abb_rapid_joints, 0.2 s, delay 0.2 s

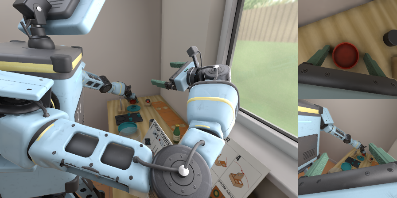R joints 81 35 -57 88 -28 73 -90, 415 -45 498, -44 89 -7, 81 43 40, 110. L joints 47 46 -2 16 -145 34 5, 435 797 17, 38 44 -81, 76 -65 0, 92. Torso joints 515. Base. Camera 192 -586 641, 26 88 -40, 96 -29 -1
T_ROB_R: MoveAbsJ [80.9,34.6,-57.2,88.1,-27.6,73.1,-89.8], vmax, fine, tool0;
T_ROB_R: g_MoveTo 110.0;
T_ROB_L: MoveAbsJ [47.1,45.6,-1.6,16.4,-145.4,33.9,5.3], vmax, fine, tool0;
T_ROB_L: g_MoveTo 92.0;
Set_torso [515.0];
Set_base [0.0,0.0,0.0];

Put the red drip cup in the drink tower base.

T_ROB_L: MoveAbsJ [47.1,45.6,-1.6,16.4,-145.4,33.9,5.2], vmax, fine, tool0;
T_ROB_L: g_MoveTo 53.2;
Set_base [-0.2,-0.1,0.0];
